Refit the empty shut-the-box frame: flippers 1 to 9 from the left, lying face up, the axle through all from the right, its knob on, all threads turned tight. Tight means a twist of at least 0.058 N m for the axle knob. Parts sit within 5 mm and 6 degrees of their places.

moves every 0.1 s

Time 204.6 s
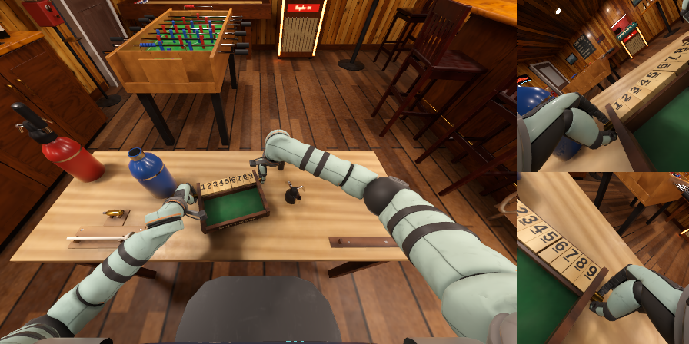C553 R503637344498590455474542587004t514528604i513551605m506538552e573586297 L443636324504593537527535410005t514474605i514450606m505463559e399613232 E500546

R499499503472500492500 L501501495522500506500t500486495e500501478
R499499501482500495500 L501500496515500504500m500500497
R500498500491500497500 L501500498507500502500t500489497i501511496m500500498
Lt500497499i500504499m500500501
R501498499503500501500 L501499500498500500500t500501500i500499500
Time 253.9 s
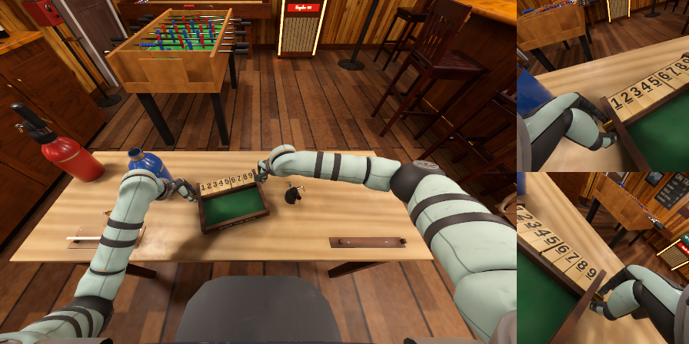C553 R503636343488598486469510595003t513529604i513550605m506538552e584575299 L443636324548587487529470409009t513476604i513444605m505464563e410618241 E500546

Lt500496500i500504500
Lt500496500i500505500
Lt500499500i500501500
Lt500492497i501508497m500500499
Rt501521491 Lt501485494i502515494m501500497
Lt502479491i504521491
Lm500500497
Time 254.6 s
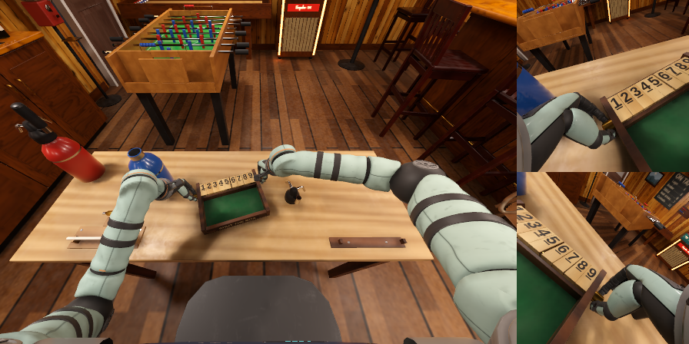C553 R503636343488598486469510595003t513529604i513550605m506538552e583575299 L443636324548587487529470409003t513472604i514448605m505463560e410618240 E500546

Lt502480492i503521492m500500497
L501497499502500501500t500479491i498522490
L502497498505500502500m500500497
R501497499 L501498497509500503500t502478491
L500498497513500504500m500500497
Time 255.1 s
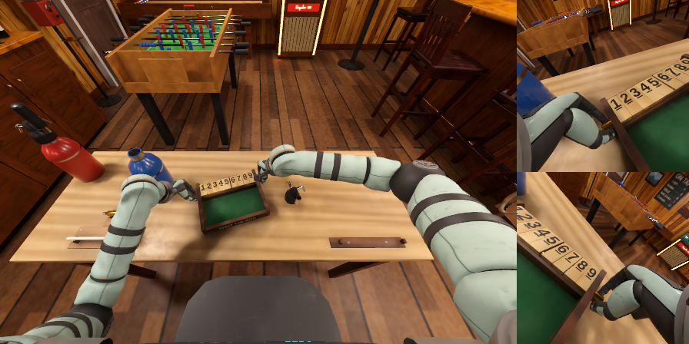C553 R503636343488598486469510595003t513529604i513550605m506538552e583575299 L443636324545589496530481407003t513471604i513448605m505463556e411619237 E500546

L500498496516500505500
L500498496518500505500
L501498496519500506500m500499498
L501498496518500506500
L500498497516500505500
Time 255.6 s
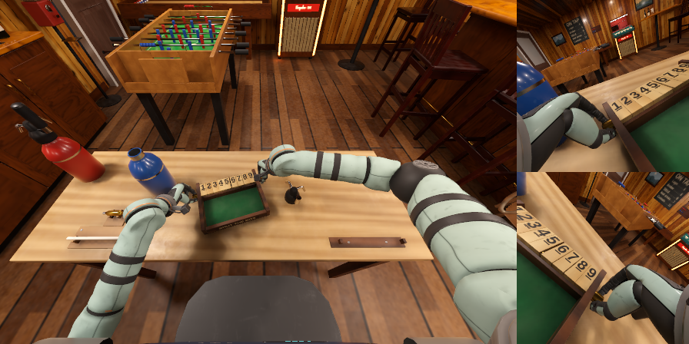C553 R503636343488598486469510595003t513529604i513550605m506538552e583575299 L443636323535590525530514406003t514471604i513447605m505462553e414621223 E500546

L500498497514500504500
L500498498509500503500
L500498498505499501500
hold
L500498499t501480492
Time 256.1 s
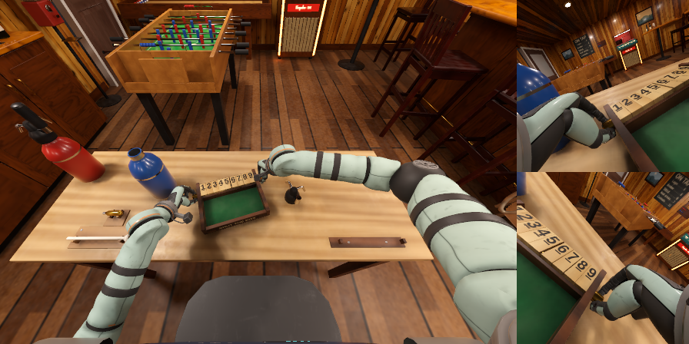C553 R503636343488598486469510595003t513529604i513550605m506538552e583575299 L443636323532588535530526408003t514470604i513447605m505462553e416621216 E500546

L500498499501500501500
hold
hold
L500498499500500500500t500490497i502512496
L500498499499500499500t499500500i500501500
L500497500495500498500t500501500i500499500
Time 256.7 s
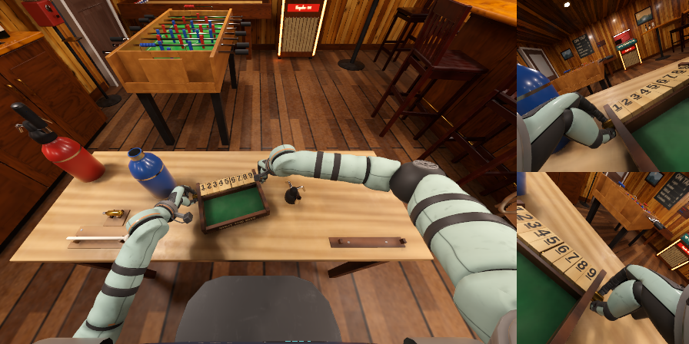C553 R503636343488598486469510595003t513529604i513550605m506538552e583575300 L443636323533588534530525408004t514471604i513446606m505462553e416621217 E500546

L499497500491500497500t500502500i500499500
L499498501486500496500t500502500i500499500
L500498502483500495500t500503500i500498500
L500498502481500494500t499507500i500495499m500501503
L499498502481500494500t499507500i500496499m500502504
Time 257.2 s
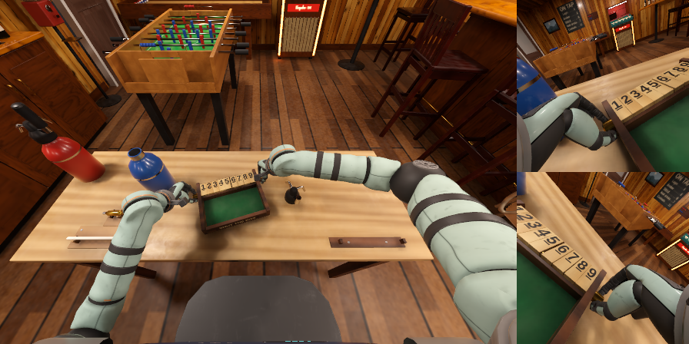C553 R503636343489598486469510595003t513529604i513550605m506538552e583575299 L443636324541591510531496405010t514475604i513443606m505462553e413621229 E500546

L500498501482500495500i500498500m500500505
L500498501485500496500m500500505
L500499501489500497500m500500505
L500498500494500498500m500500504
L500498499497500499500m500500502
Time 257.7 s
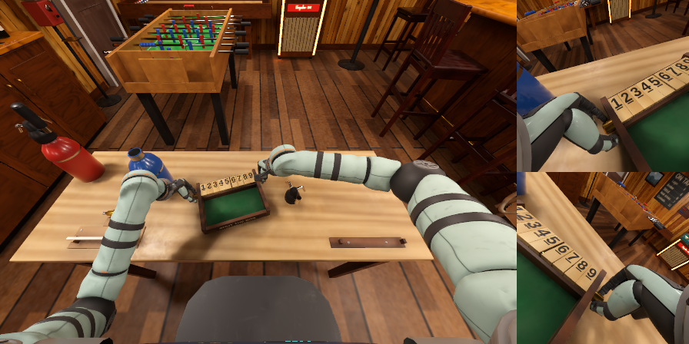C553 R503636343489598486469510595003t513529604i513550605m506538552e584575299 L443636324548587488530472409016t513480604i513441606m506464560e411619240 E500546

L500498498499500500500m500500501
hold
hold
hold
Lt499496501i500506500
hold
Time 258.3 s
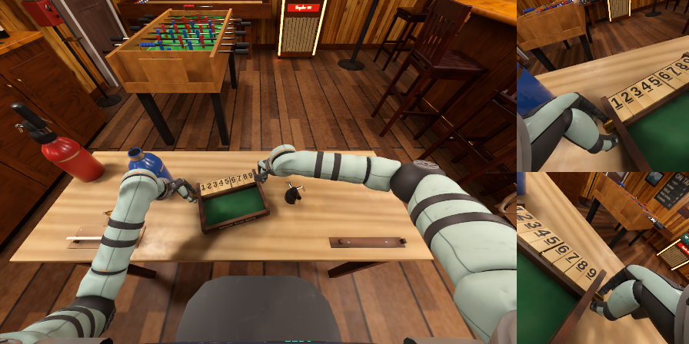C553 R503636343489598486469510595003t513529604i513550605m506538552e584575299 L443636324548587487530470409013t513479604i513443606m506464562e411619241 E500546

Li500507499
Lt500495500i500505500
Lt500494500i500501500
Lt500494500
Lt500498499i500503499
Lt501491497i502513496
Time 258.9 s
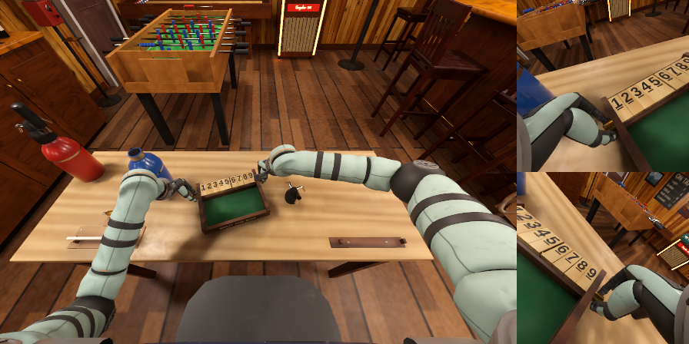C553 R503636343488598486469510595003t513529604i513550605m506538552e584575299 L443636324548587487530470409006t512473605i513446606m506464562e411619241 E500546

Lt502483493i504522492m500500498
Lt503476490i505527488m500500497
Li505525489
Lm500500497
L501498499501500500500m500500497
L500498498503500501500i504523490
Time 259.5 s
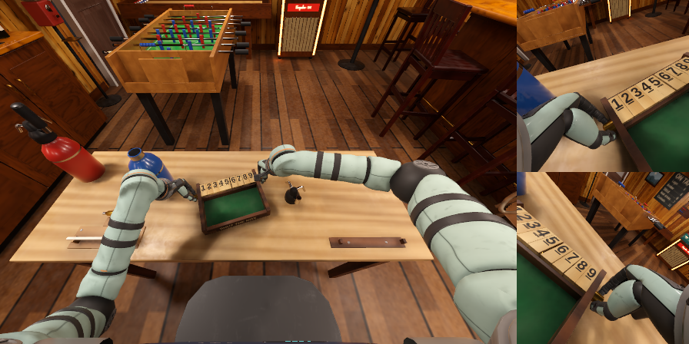C553 R503636343488598486469510595003t513529604i513550605m506538552e584575299 L443636324548587488530471409004t512473605i513450605m506464558e411619240 E500546

L500498498507500502500
L501498497511500503500t503479492i504520492m500500497
L501498497514500505500t501486495i501513495
L501498497517500506500t501488496i502513495
L501498496518500506500t501486495i503515494m500499498
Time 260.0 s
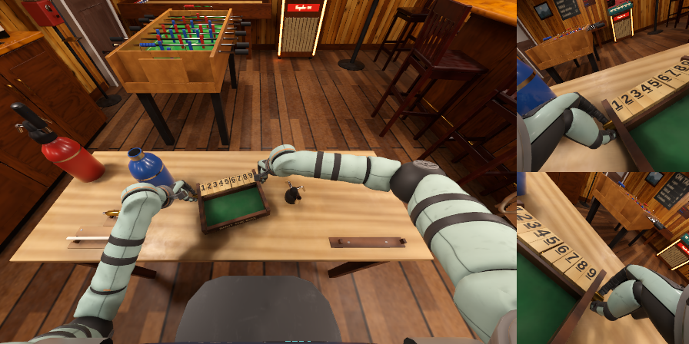C553 R503636343488598486469510595003t513529604i513550605m506538552e583575299 L443636324541591508531494405004t514472604i513448606m506463554e413621230 E500546

L501498496519500505500t500489496i502513495
L501498496517500505500t500487496i503517494
L501499497515500505500t500485495i503519493
L501499498511500503500t500483494i504522491
L501498498506500501500t499486495i502520492
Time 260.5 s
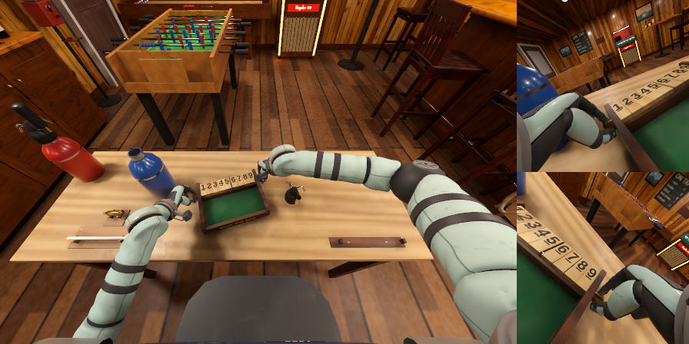C553 R503636343488598486469510595003t513529604i513550605m506538552e583575300 L443636323533589533530524408003t515471604i513447606m506462553e416621218 E500546

L500499498503500501500t500484494i504522491
Lt499491497i503516494
L500498499501500500500t498493498i502514495
Lt498491497i503517494
Lt498492498i502514495
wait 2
L500498499500500500500t499496499i501507498
L500498499499500500500t500499500i500499500
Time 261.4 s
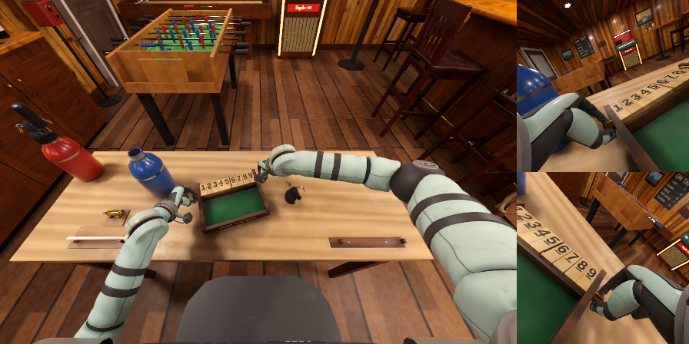C553 R503636343488598486469510595003t513529604i513550605m506538552e583575300 L443636323532588535530526408004t514472604i513447606m506462553e416621217 E500546

L500498500495500499500t500501500
L500498500491500497500t500502500i500499500
L499498501486500495500t500502500i500499500
L499498502482500495500t500503500i500498500
L500498502481500494500t499507500i500494499m500500502
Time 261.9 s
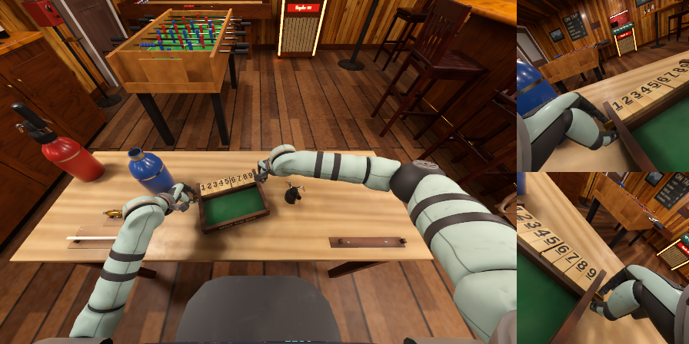C553 R503636343489598486469510595003t513529604i513550605m506538552e583575300 L443636323538591516531504405009t514475604i513445606m506462553e414621226 E500546

L500498502481500494500t499507500i500495499m500501506
L500498501482500495500t499504500i500497499m500501507
L499498501485500496500m500501506
L499498500490500497500m499500504
L500498500494500498500
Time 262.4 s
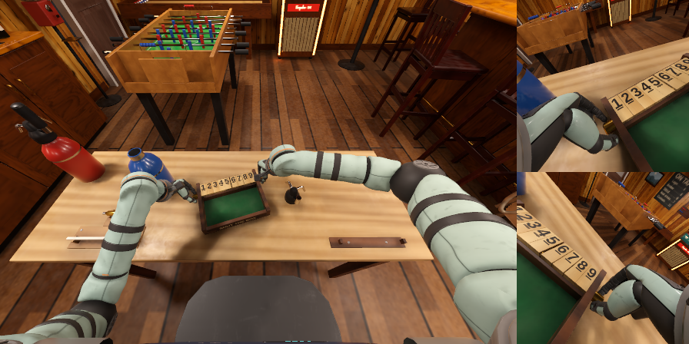C553 R503636343489598486469510595003t513529604i513550605m506538552e584575299 L443636324547588491530474408016t513480604i513440605m506464560e412619239 E500546

Lm500500502
L500498499499500500500
Li500501500
hold
L501499499
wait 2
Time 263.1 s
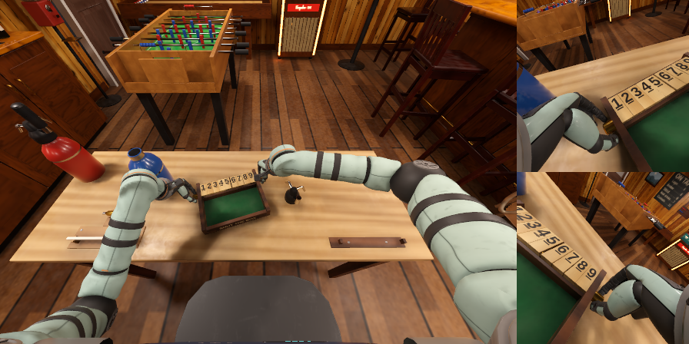C553 R503636343488598486469510595003t513529604i513550605m506538552e584575299 L443636324548587487530470409015t513480604i513441605m506464562e412619241 E500546

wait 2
L501498499t500498500i500502500
Lt500496500i500504500
L501499499
Lt499496500i500504500
Lt499497500i500504500
Lt499497500i500504500
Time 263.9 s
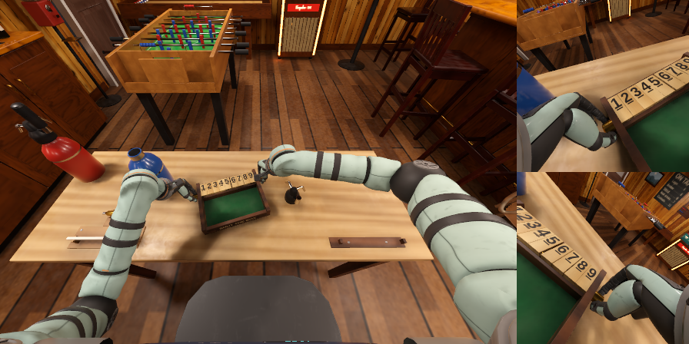C553 R503636343488598486469510595003t513529604i513550605m506538552e584575299 L443636324548587487530470409008t513475604i513446605m506464562e412619241 E500546

Lt500497500i500504500
Lt500499500i500499500
Lt501493498i501508498m500500499
Lt502484495i503517494m500500497
Lt502477491i504523490
Lm500500497
Lt503477491i504522490m500500497
L501497498502500501500
L501497498505500501500m500500497
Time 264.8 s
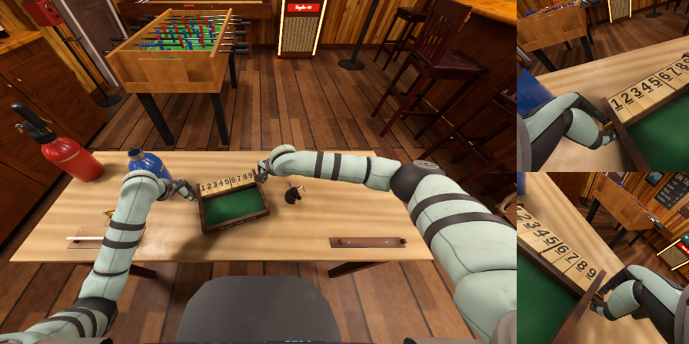C553 R503636343488598486469510595003t513529604i513550605m506538552e584575299 L443636324547587488530472409004t513473604i513449605m506464558e412619240 E500546

L501497497508500502500t503477490i504521491
L501497497511500504500
L501498497514500505500m500500497
L501498497516500505500
L501498496517500505500t502479492i505523490
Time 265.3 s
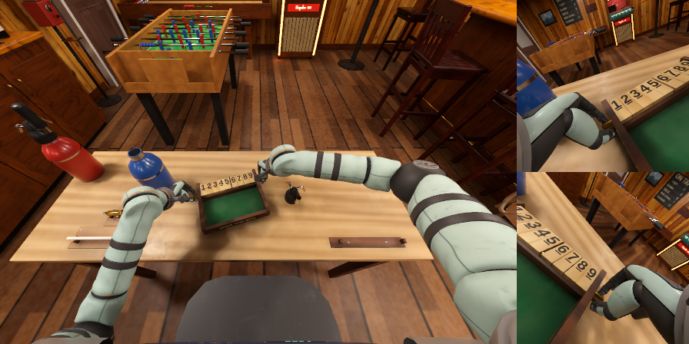C553 R503636343488598486469510595003t513529604i513550605m506538552e584575299 L443636324541591508531495405003t514471603i513448605m506464554e414621230 E500546

L501498496517500505500
L501498497515500504500t501483494i504522491m500499499
L501498497512500503500t500486495i504520492
L501499498508500502500t499493498i502514495
L500499499504500501500
